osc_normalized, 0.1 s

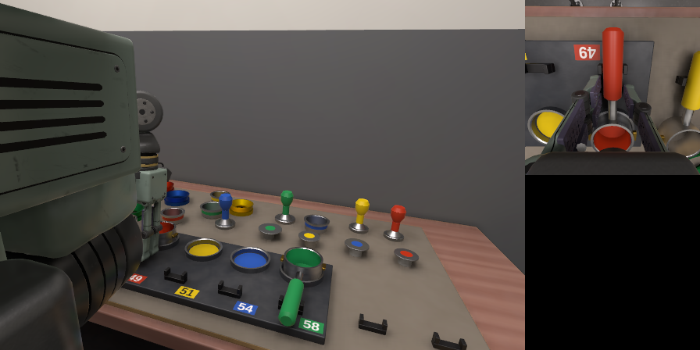R 466 125 53, -10 0 -100, -1 100 0, 31. Base. Camera 78 -225 336, 92 27 -27, 30 -95 6

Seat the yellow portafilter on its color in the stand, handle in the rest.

[0.000, -0.001, 0.010, 0.000, 0.000, 0.000, 0.37, 0.000, 0.000, 0.000]
